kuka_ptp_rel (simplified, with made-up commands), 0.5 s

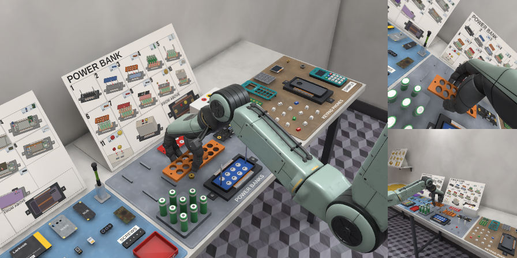R joints -1 2 104 6 -69 -9, 590 50 918, 0 1 -100, 99 17 0, 47, tips 19 22 149, 31 88 150, 8 89 149, -13 50 69. Torso joints 780. Base. Camera -53 497 1665, 62 -46 -64, -62 -79 -3

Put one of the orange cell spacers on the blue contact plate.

PTP_REL {A1 15.32, A2 -3.93, A3 10.22, A4 8.82, A5 -8.83, A6 -13.55}
GRIP(32.0)
